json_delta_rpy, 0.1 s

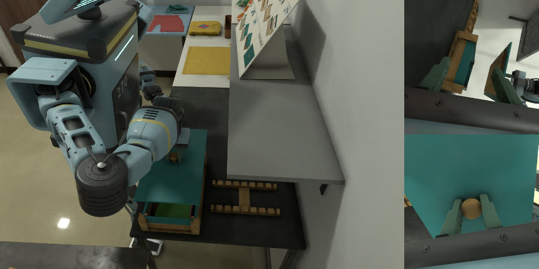R 287 -201 210, -1 -1 -100, -100 -5 1, 29. L 213 108 96, 67 -72 -18, 11 -14 98, 69. Base. Camera 484 -790 910, -12 71 -70, 99 14 -3

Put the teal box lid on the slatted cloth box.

{"right": {"position": {"x": -0.3, "y": 0.3, "z": -7.1}, "grip": 0.00}}
